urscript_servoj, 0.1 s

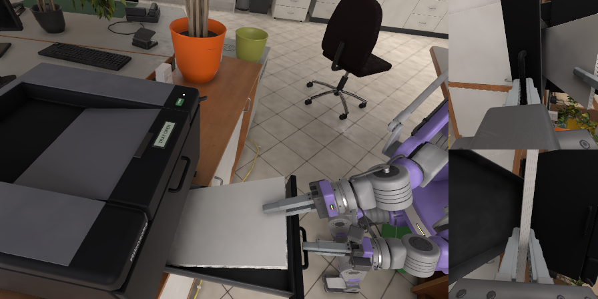R joints -41 26 105 -61 40 161, 588 205 158, 86 8 -50, 50 -4 86, 12. L joints 12 17 157 69 17 20, 465 229 41, 95 -6 -30, 30 -2 95, 10. Torso joints 147. Camera 708 467 620, 0 -68 -73, -99 -9 8
servoj([-0.7125, 0.4518, 1.8366, -1.0591, 0.6989, 2.8026]) # right
rq_move(217) # right
servoj([0.2114, 0.2884, 2.7480, 1.2008, 0.2914, 0.3441]) # left
rq_move(224) # left
set_torso([0.147])

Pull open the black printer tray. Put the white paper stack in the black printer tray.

servoj([-0.7024, 0.4680, 1.8456, -1.0758, 0.6778, 2.8039]) # right
rq_move(90) # right
servoj([0.2111, 0.2919, 2.7445, 1.1935, 0.2983, 0.3510]) # left
rq_move(255) # left
